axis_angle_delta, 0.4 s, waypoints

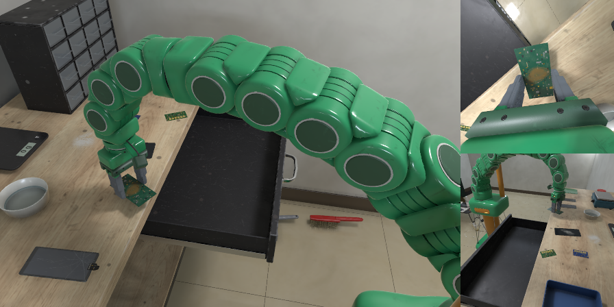R 271 727 205, 0 0 -100, -88 48 0, 54. Camera -275 389 804, 76 13 -64, 18 -98 1

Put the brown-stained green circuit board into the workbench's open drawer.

position: 10.1 -10.6 0.3; rotation: 0.01 -0.03 1.00 16.9; gripper: 4.4
